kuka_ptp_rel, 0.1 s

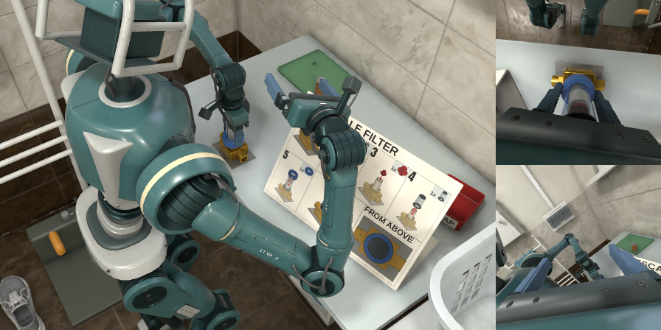R joints 45 35 15 130 -67 84 18, 324 -160 448, 21 97 -12, 91 -24 -33, 110. L joints 82 37 -96 128 -102 86 -92, 318 101 70, 1 0 -100, 8 100 0, 59. Torso joints 427. Base. Camera -161 -798 1134, 33 56 -76, 87 -50 0

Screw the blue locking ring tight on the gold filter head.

L: PTP_REL {A1 0.66, A2 -0.36, A3 -0.67, A4 -0.19, A5 0.27, A6 -0.32, A7 -11.70}
L: GRIP(48.8)
